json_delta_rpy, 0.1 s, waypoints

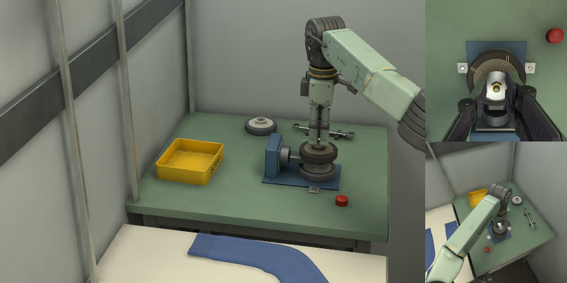R 683 -113 113, 0 0 -100, 10 100 0, 24. Camera 726 1209 766, 14 -88 -45, -99 -14 -3

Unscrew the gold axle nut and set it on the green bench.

{"arm": {"position": {"x": 0.1, "y": 0.3, "z": 1.0}, "rotation": {"roll": -0.1, "pitch": 0.0, "yaw": -1.0}, "grip": 0.00}}
